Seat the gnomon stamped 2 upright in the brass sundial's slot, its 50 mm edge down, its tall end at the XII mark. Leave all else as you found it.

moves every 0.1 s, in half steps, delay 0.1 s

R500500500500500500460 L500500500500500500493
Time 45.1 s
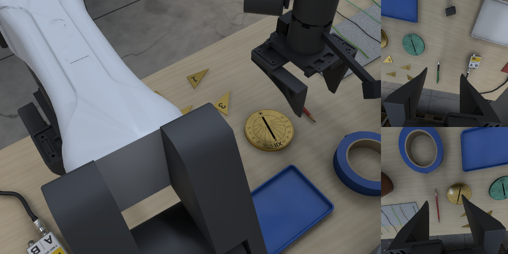C555 R544631352502600499417501445075 L468615315501600499416501445075

R497500501499502502460 L500502511
R490498502500502504463 L500508526
R481498505501504509500 L501516555499502502500
R470494509499508513500 L506524583499504502500
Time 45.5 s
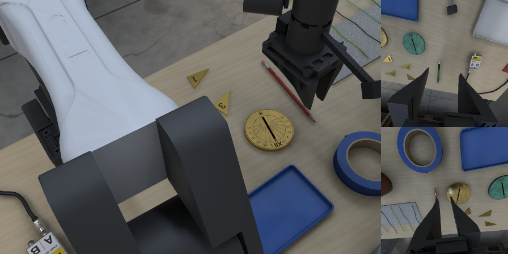C555 R543631352501600499416500445026 L469616317502600499416500445068

R460490512499510517500 L511532602499506502500
R455488514499510519500 L518538605
R453488513499510519500 L526544602499504502500
R456488512499510517500 L533548596501504503500
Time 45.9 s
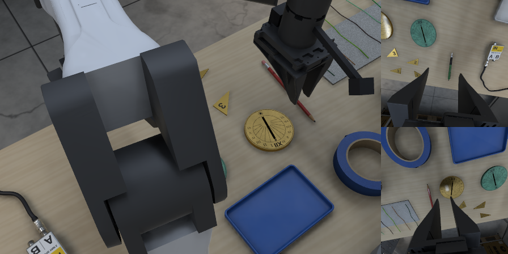C555 R536629355490599499414491450026 L472623338501600498414499448068

R455488514499510517500 L539554592501504503500
R456490516497510516500 L545558589499504502500
R459490515497510516500 L549564584498504504500
R461490514498510514500 L552566578498504504500
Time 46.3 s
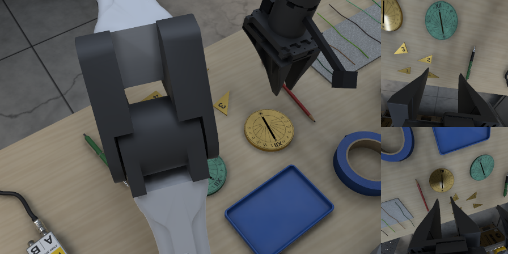C555 R529627357480598500412482455026 L479632353500600498413499450068

R467492510499508513500 L551568569499504502500
R475494507498506510500 L547566559
R485496505 L536558539499502502500
L522544520501502503500
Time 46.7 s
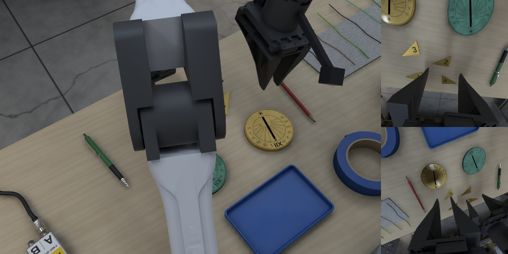C555 R525626358474597500412476459026 L488644365499600498412498452068

R492498503 L511530509
hold
hold
hold
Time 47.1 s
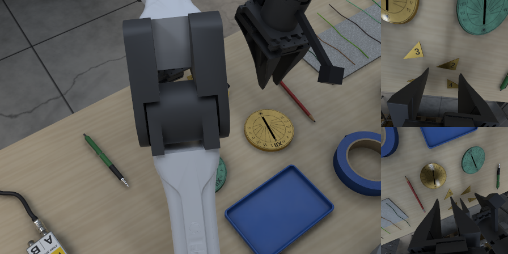C555 R525625358474596500412476459026 L490648367498600499412498453068

hold
L498512499498500499500
L494520500
L492532499497500497500
L486542496495500496500
L487546495495500496500
L493544495
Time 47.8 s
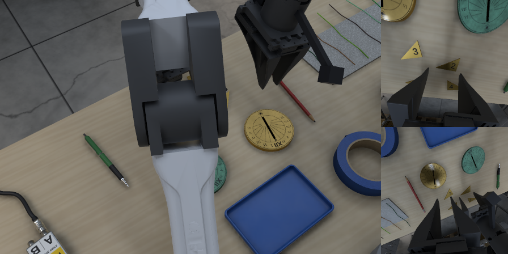C555 R525625358474596500412476459026 L489651367499600499412499453068

L498534495
L500526496
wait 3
L500526496
hold
hold
L500526496496500498475
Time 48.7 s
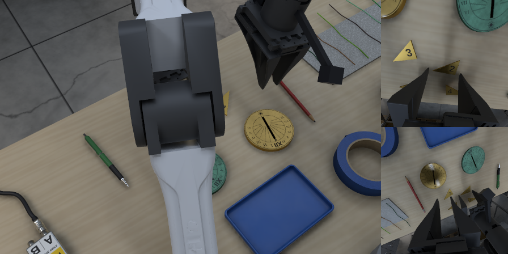C555 R525625358473596500412476459026 L488654367500600499412499453068

hold
hold
hold
L504516500
L504498500500500496500
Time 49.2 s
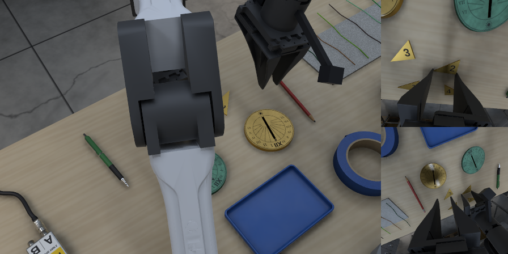C555 R525625358473596500412476459026 L488654366499600498412498453049

L506478500501496492490
L514456504504488486500
L516448509506480481500
L516454509506474476500
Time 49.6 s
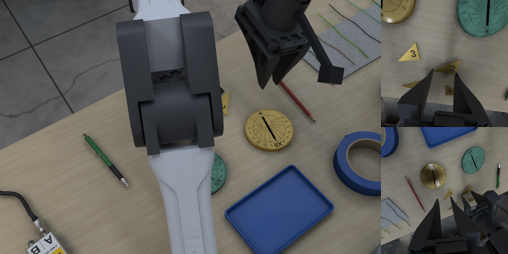C555 R525625358473596500412476459026 L490651366505600497414503449049

L517464507506470476500
L517470505504468476500
L518474503503468473500
L516480503501470472500
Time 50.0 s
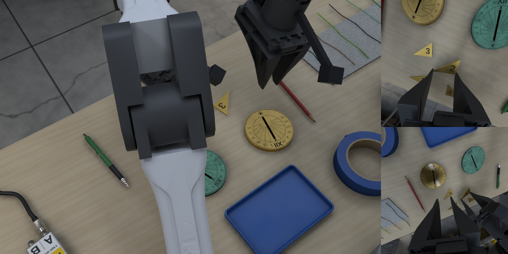C555 R525625358473596500412476459026 L493647367522598500427517434049

L514482502498470473500
L514482504498470473500
L514480504498470473500
L513476505498470473500
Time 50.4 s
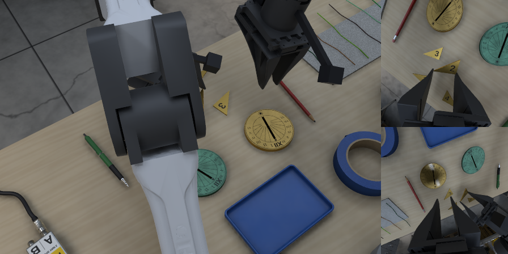C555 R525625358473596500412476459026 L496646367539592504446526420049

L510472507498470473500
L508470508499470471500
R490498504498502504500 L506470507497472471500
R482494507500504506500 L504470506495472472500
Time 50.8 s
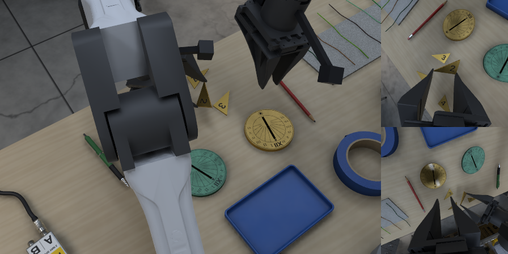C555 R525625358473596500412476459026 L498643368553584510467531411049

R469488513499506513500 L503468508495472472500
R455482518499510519500 L501468507495472470500
R449478522497512523500 L499466508495472470500
R446474525497512523500 L495462507495474470500
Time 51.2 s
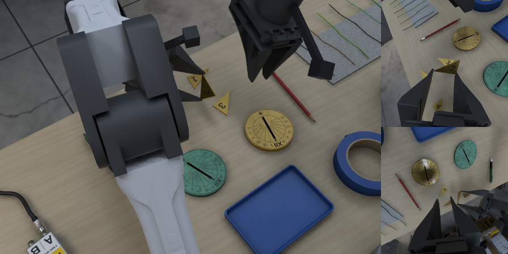C555 R519623361465594501413468463026 L499639369566573516490530405049

R446472525497512523500 L492460508495474470500
R443472526496512524500 L492460508495474470500
R445484522498510521500 L491462505495476472500
R445502516497506516500 L490464504496480472500
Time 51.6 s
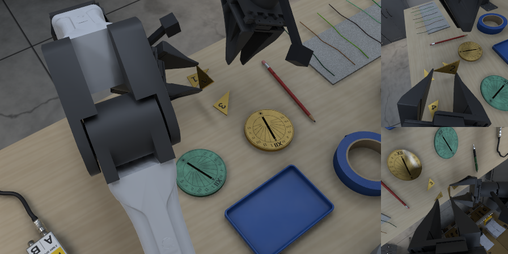C555 R510617365452587503416455470026 L498634370575561525512525404049

R455514509498504510500 L490468504497484477500
R470518505 L492472503498488484500
R483512504 L495478502500492489500
hold
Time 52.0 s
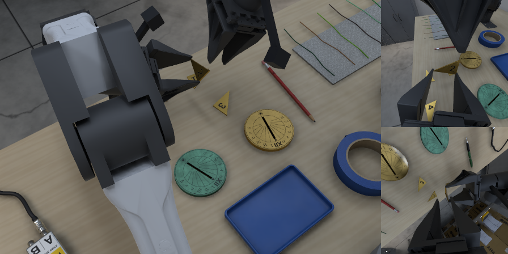C555 R503620366447585504418450472026 L496631371580552530524519405049

R493504501
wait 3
R491510505
R486514507496502500500
R482524507494502500500
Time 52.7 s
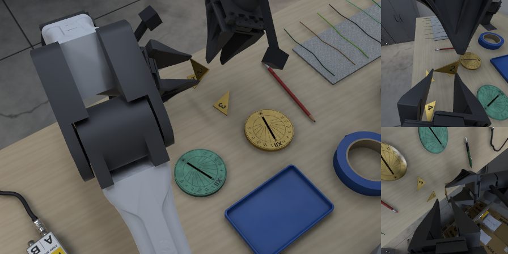C555 R503620367447585504418450472026 L496631371581551530524518405049

R477528508494502498500
R476528505496500498500
R477524503
R484518502
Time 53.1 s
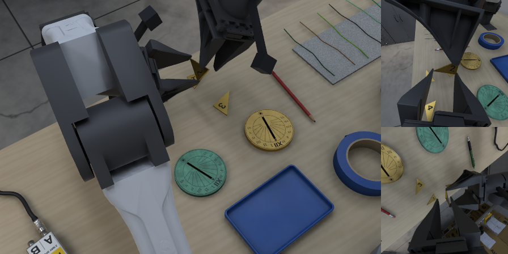C555 R500625367448586502417451474026 L496631371581551530524518405049

R487512501499500502500
hold
R493508501
hold
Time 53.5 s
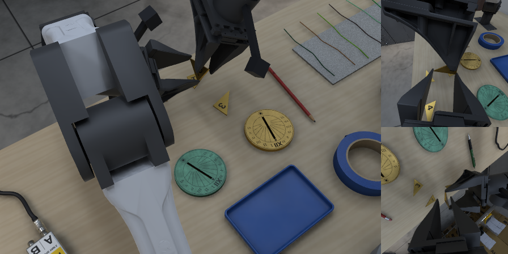C555 R499627368448585502417450474026 L496631371581551530524518405049

R494508498498500499474
hold
hold
hold
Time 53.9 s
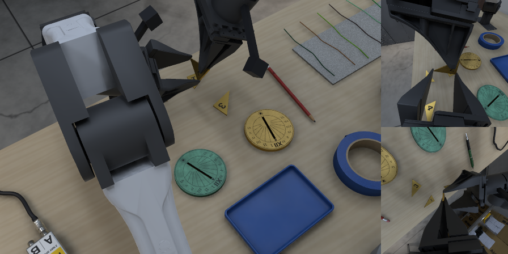C555 R498626367447585501418449474002 L496631371581551530524518405049

hold
hold
L498488499503498499517
hold
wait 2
